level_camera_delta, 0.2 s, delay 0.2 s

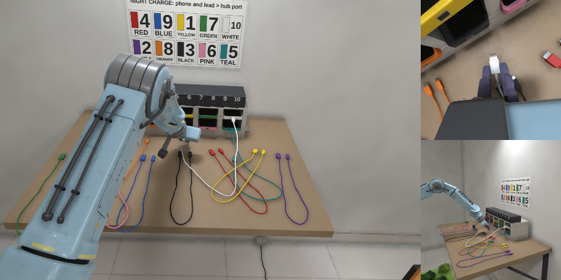R -68 570 840, 17 80 58, 96 1 -29, 15. Camera 609, 3 56 83, 100 -5 0

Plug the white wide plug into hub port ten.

R533453496501493500485
